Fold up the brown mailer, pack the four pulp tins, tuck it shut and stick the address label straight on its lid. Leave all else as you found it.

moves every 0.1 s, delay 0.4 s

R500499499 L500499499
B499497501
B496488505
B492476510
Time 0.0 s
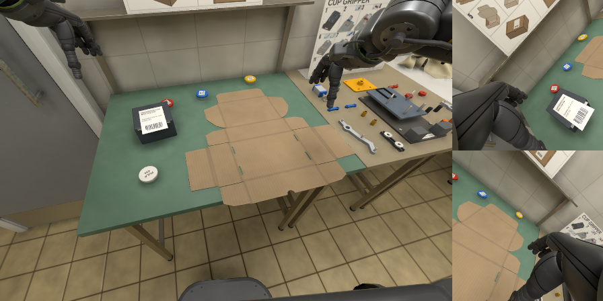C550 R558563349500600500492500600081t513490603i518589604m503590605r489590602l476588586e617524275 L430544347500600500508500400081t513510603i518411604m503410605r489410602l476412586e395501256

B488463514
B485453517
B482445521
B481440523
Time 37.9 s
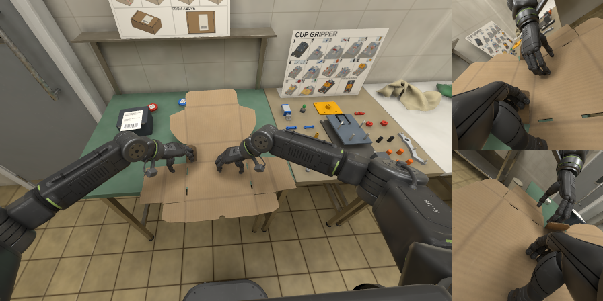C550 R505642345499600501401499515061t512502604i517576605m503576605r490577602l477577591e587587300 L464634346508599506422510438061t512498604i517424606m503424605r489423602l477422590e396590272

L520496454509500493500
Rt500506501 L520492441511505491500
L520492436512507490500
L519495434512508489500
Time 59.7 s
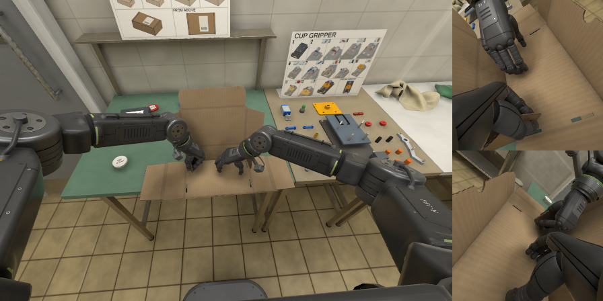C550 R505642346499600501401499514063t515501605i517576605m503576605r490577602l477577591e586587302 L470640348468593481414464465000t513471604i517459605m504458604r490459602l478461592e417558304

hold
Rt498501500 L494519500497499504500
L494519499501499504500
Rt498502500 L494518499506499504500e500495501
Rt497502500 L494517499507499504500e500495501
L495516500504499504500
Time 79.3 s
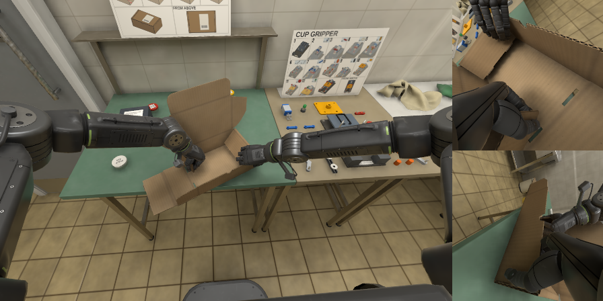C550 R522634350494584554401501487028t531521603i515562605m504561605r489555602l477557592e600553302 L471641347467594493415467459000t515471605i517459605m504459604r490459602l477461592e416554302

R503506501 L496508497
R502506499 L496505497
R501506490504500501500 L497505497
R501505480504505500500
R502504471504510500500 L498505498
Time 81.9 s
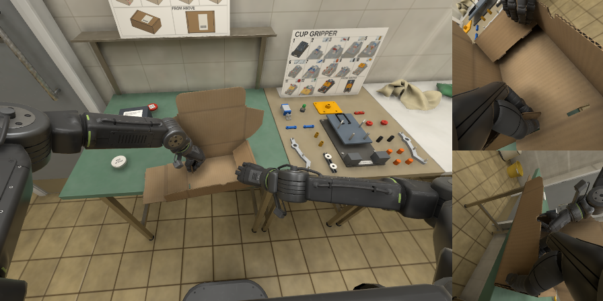C550 R521633332511583554403497525034t525516604i515564605m503563605r489562602l477564592e608581285 L470641346468594493415468459000t515470604i518459605m504458604r490459602l477461592e415554302

R502499500i503504500
R502499500t503496501i502506500m500503500r500506500l500503500
R502499500t508499501m500503500
R502499500t508499501i501505500m500504500r500505500l500502500
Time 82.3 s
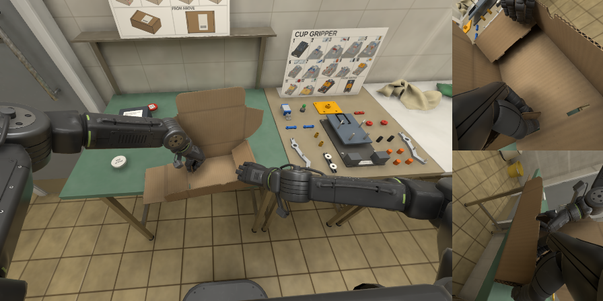C550 R522632332511583555403497524051t508508603i518571605m503570605r489568602l477570592e609580284 L470641346468594493415467459000t515470604i518459605m504458604r490459602l477461592e414554302

R502499500t505498500i500504500m500504500r500504500l500504499
R502498500t502497500i500505500m500505500r500505500l500506498
hold
R500499501i499501500
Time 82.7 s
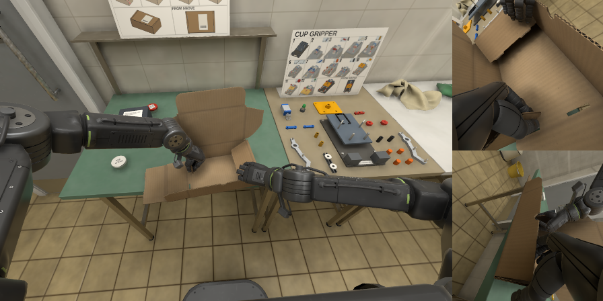C550 R523632331511583555403497524061t509503604i519578605m503574605r489574602l477574592e610579283 L470641346468594493415467459000t515470604i518459605m504458604r490459602l477461592e414554302

R500500501499499500500t500499500i499499501
R499500504494496501500i499497501
R499501508489493503500i499496501
R499500512485490504500
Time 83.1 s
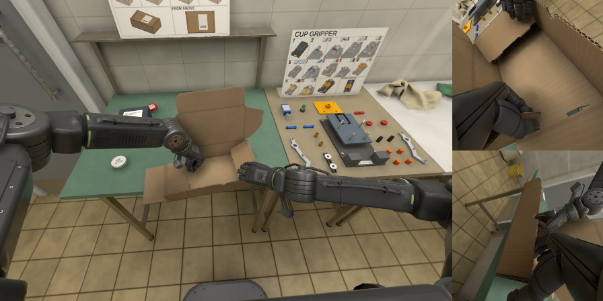C550 R524631331511582555403497524069t512500604i519584605m503579605r489579602l477580590e611578283 L470641346468594493415467459000t515470604i518459605m504458604r490459602l477461592e414554302

R498500513483489505500i500496500
R498499514483489506500
R497498515483489506500t500503500i500499500m500499500r500498500l500498501
R497498518483488504500t500501500i500497500r500499500l500499500e488473523
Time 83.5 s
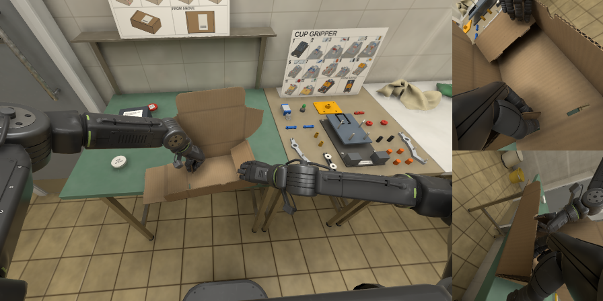C550 R524631332507586550402497519069t512499604i518582605m503579605r489579602l477580590e612576284 L470641346468594493415467459000t515470604i518458605m504458604r490459602l477461592e414554302

R496497521483488502500t500502500i500498500m500498500r500498500l500499501e483479525
R493497525484487500500t500505500i500496500r500495500l500496501e477488527
R491496527484486499500t500502500i499499500m500497500r500498500l500499500
R490496527485484498500t500506500i499496500m500499500r500495500l500497501
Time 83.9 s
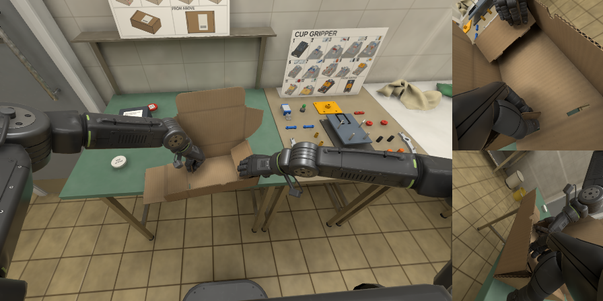C550 R524631335497594534400494507067t512500604i518581605m503579605r489579602l477579590e611569288 L470641346467594493415467459000t515470604i518458605m504458604r490459602l477461592e414554302

R490496525485485498500t500499500m500498500r500501500l500500501
R491497518489489499500t500499500
Rl500501500
hold
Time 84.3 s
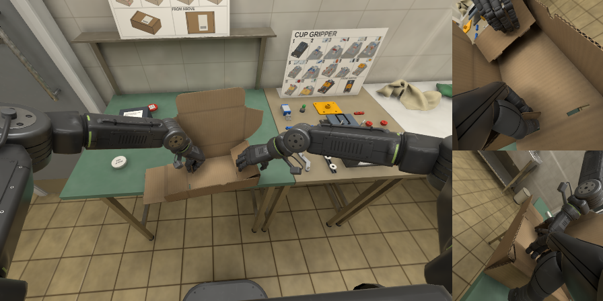C550 R522631342494599514400495492061t513504604i518578605m503577605r489575602l477576591e602565298 L470642346467594493415467459000t515470604i518458605m504458604r490459602l477461592e414555302

hold
hold
Rl500501500
R499502501501499499500t500503500i500497500m500497500r500498500l500498501
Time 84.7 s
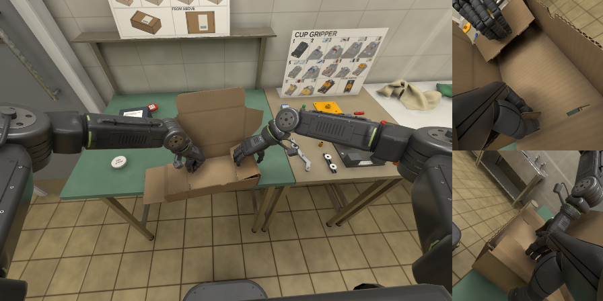C550 R520630346493600504402494483060t512503604i517575605m503576605r489576602l477575592e596566302 L470642346468594493415467459000t515470604i518458605m504458604r490459602l477461592e415554302

R498504503503499498500t500507500i500495500m500498500r500497500
R498506504506499496500t501516499i500491500m500496500r500495500l500496500
R497508506508499494500t502530495i500483499m500491499l500497500
R498509506509499493500t502524496i500485499r500494500l500495500
R497510506509499493500t501519496i500485498m500491499r500494500l499495500
R496511506510499494500t499515496i500488498m500493499r500490500l500490500
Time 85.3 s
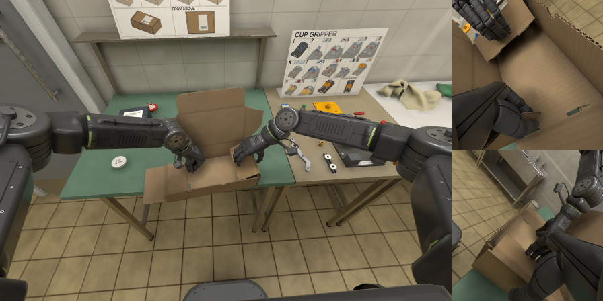C550 R520630346494600505402495482056t513506604i517574605m503575605r489575602l477575592e596566303 L470642346467594493415467459000t515470604i518458605m504458604r490459602l477461592e415555302

R497511506511500496500t498510498i499492499m500495500r500491500
R498511506513501497500t498511498e503495499
R499511505515501498500t498512497
R499511505516501498500t499514496i500496500m500499500
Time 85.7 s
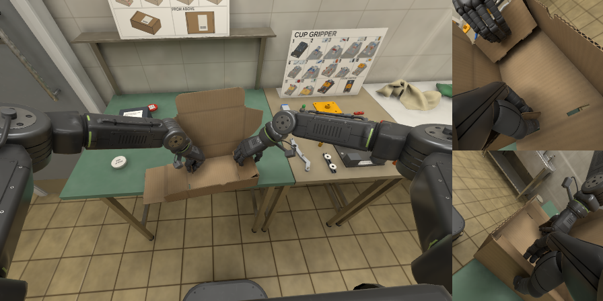C550 R521632348500599514402503481031t515521603i518563605m503566604r489568602l477569592e595565304 L470642346467594493415467459000t515470604i518458605m504458604r490459602l477461592e414555302

R499510505516501499500t500522492i500491498m500497499
R499509505516501500500i500490498m500496499
R499508504516500502500t501525491i500487497m500493499r500496500l500496500
R499507504515499503500t501524490i500487496m500494499l500495500
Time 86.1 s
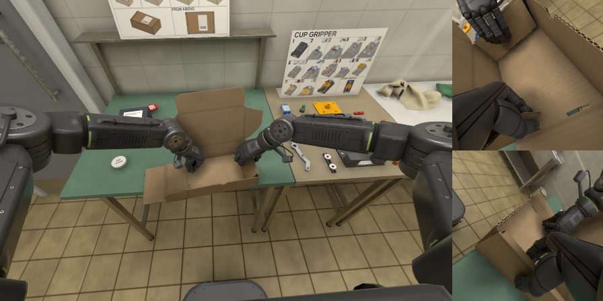C550 R521635350504596527402509483024t514523603i517558604m503561604r489560602l477562592e596564304 L470642346467594493415467459000t515470604i518458605m504458604r490459602l477461592e414555302

R499505504512498505500t502524490i499487496m500494499r500495500l500494500
R500503504508497507500t503526488i499486495m500495499r500496500l500495500
R500502504506496508500t503526488i499485495m500495499r500496500
R501501503504496508500t504527487i499484495m501494499l500497500
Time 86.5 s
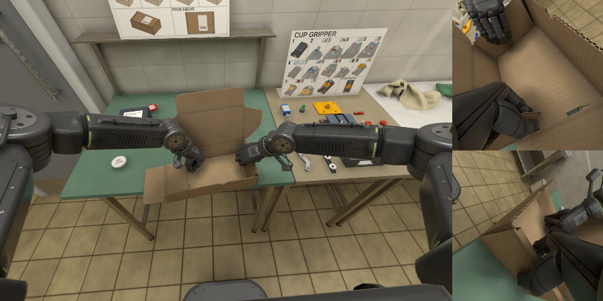C550 R522637351505590543402512486015t513528602i518554604m503557603r489559602l477561592e598564302 L470642346467594493415467459000t515470604i518458605m504458604r490459602l477461592e414555302

R501500503504496507500t504528486i499482494m501493498r501494498
R501500503503496506500t504529485i499480493m501491497r501493497l500498500
R501499504503497505500t504529484i499478492m500490496
R500499503503497505500t504530483i498477490m500489495l499498500
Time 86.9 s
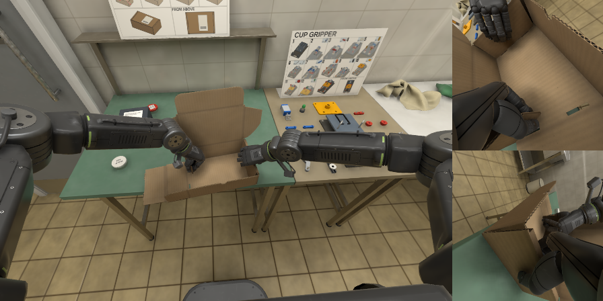C550 R522636351498585553402508484011t513530602i518554604m503554603r489554603l477554592e601565299 L470642346467594493415467459000t515470604i517458605m504458604r490459602l477461592e414555302

R500500503e502500498
Rt503530482i496480491m500490496l500497500e502497499
R499499502501500501500t504531481l501497499
Rt505532480i500479490m501489495
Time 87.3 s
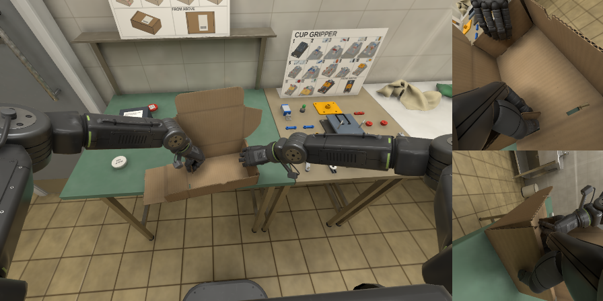C550 R523636351490583556402501480009t514532602i521553605m504553604r490552602l477552592e603565297 L470642346468594493415467459000t515470604i518458605m504458604r490459602l477461592e414555302

Rt505533479i499478489r501495498l501497499
hold
hold
R498504503t503527484i499481491m499490495r500496499l501498500 Lt499485495i499507497
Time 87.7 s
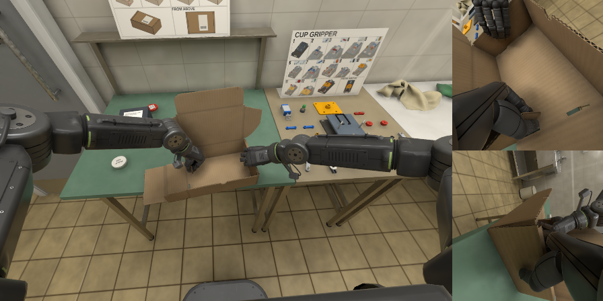C550 R523636351486581557402499478004t513534602i517550604m503550604r490551602l476551592e604565297 L470642346468594493415467459000t515470604i518459605m504458604r490459602l477461592e414555302

R498509504t502520490i499485494m499492496r500497499 Lt499486496m499500500
R498513504500500500500t501513495i500489496m499494497r500498499 Lt499487496i500506498
R498517505500500499500t501510497i501491497m500495498l502498499 Lt500488496i500506498
R498521506500499499500t501507498i499493498m501496499r500499500 Lt500488497
R498523506t502506499i499495499m501498500r500501501l501499500 Li500506498m501500500
